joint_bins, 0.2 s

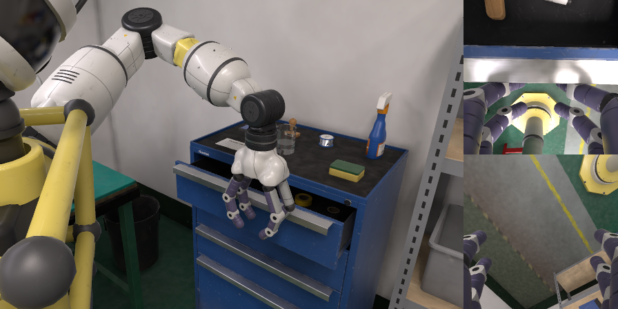R joints 13 126 3 94 -53 102 95, 451 -753 448, 0 0 -100, 0 100 0, 202, tips 29 -117 235, 29 116 235, -29 116 235, -29 -116 235. L joints -48 133 50 121 -70 70 6, 564 328 101, 0 0 -100, 57 -82 0, 56, tips 29 40 234, 29 -41 235, -29 -40 234, -29 41 234. Torso joints 441. Camera 231 -465 688, 28 87 -40, 95 -30 1

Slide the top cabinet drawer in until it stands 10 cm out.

128 128 128 128 128 128 128 255 128 128 128 128 128 128 128 128 128 128 128 128 129 129 128 132 128 127 132 70 128 128 128 128 128 128 128 128 128 128 128 128 128
